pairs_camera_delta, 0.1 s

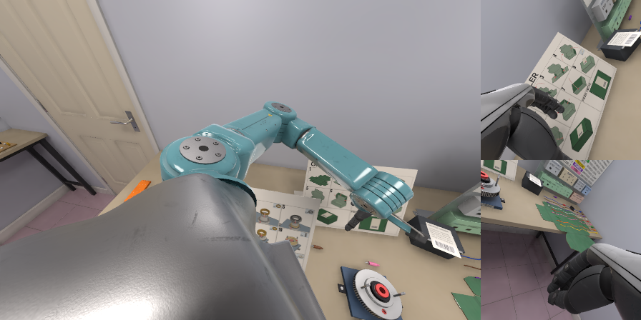R 380 643 102, 2 70 71, 91 -31 28, 0, tips 16 43 124, 23 53 125, 6 50 125. L 343 166 487, -1 75 66, -65 50 -58, 84, tips 15 3 125, 24 -96 126, 7 -96 125. Base. Head 75 41. Camera 714, 0 -75 -66

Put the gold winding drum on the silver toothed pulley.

R: position x=+0 y=+0 z=+0 thumb thumb_x=-1 thumb_y=+3 thumb_z=-1 index index_x=+0 index_y=-2 index_z=-1 middle middle_x=+0 middle_y=-1 middle_z=-1 | L: position x=-22 y=-51 z=+3 rotation rx=+0.0 ry=+5.2 rz=+4.8 grip=+1 thumb thumb_x=+0 thumb_y=+0 thumb_z=+0 index index_x=+0 index_y=+0 index_z=+0 middle middle_x=-1 middle_y=+0 middle_z=+0 | base forward=+0 left=+0 turn_left=+0.0 | head pan=-0.1 tilt=+0.0
